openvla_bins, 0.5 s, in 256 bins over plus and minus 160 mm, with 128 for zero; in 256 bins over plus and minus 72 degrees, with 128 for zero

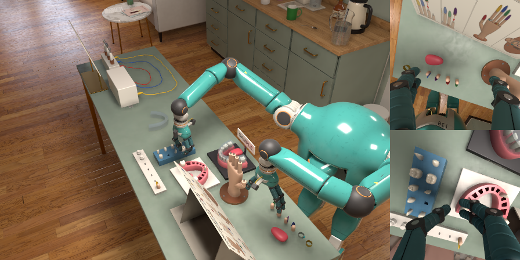R -53 88 1659, 4 77 63, 76 38 -53, 15, tips 0 -17 146, 12 16 146, -12 15 146. L 254 246 1344, 4 77 63, -70 -43 57, 126, tips 0 75 145, 12 -74 147, -12 -74 147. Base. Camera 2039, -4 -77 -63

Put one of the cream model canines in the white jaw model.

65 102 177 128 126 127 31 128 128 128 128 128 128 128 128 128 128 128 128 128 128 128 255 128 128 128 128 128 128 128 128 128 128 128 128
